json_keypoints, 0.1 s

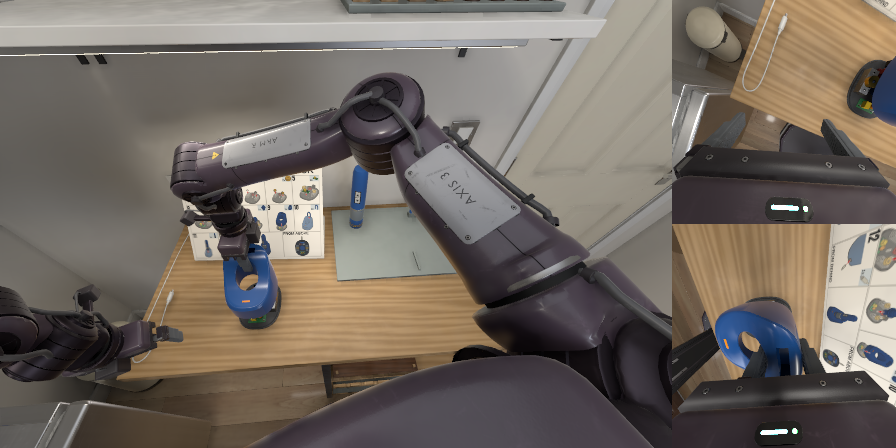R 526 32 168, 0 -1 -100, 94 -34 0, 42. L 412 270 135, 24 0 -97, 0 -100 0, 110. Base. Camera 129 -29 679, 61 -27 -75, -40 -92 0
{"right": {"points": [526.0, 32.9, 288.4, 496.6, 42.8, 168.4, 555.2, 21.3, 168.5]}, "left": {"points": [383.1, 269.8, 251.5, 412.3, 204.5, 135.2, 412.4, 334.5, 135.0]}, "base": [0.0, 0.0, 0.000]}

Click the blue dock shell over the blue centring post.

{"right": {"points": [526.3, 33.7, 284.2, 501.3, 42.0, 164.2, 550.7, 23.8, 164.2]}, "left": {"points": [383.0, 269.8, 251.5, 412.3, 204.7, 135.2, 412.4, 334.7, 135.0]}, "base": [0.0, -0.1, 0.000]}
